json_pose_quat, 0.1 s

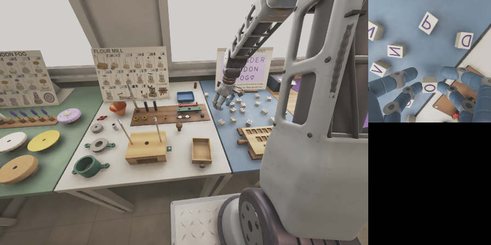R 826 -78 50, 0 0 -100, -57 82 0, 33, tips 18 -25 131, 18 24 131, -18 20 147, -18 -20 148. Base. Camera 323 182 489, 67 -7 -73, -10 -99 0
{"arm": {"position": [0.826, -0.078, 0.050], "rotation": [0.000, 0.299, -0.954, -0.001], "gripper": 0.033, "thumb": [0.018, -0.025, 0.131], "index": [0.018, 0.024, 0.131], "middle": [-0.018, 0.020, 0.147], "ring": [-0.018, -0.020, 0.148]}, "base": [0.000, 0.000, 0.000]}

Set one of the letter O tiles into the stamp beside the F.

{"arm": {"position": [0.795, -0.095, 0.072], "rotation": [0.002, 0.185, -0.983, -0.001], "middle": [-0.018, 0.014, 0.146], "ring": [-0.018, -0.014, 0.146]}}
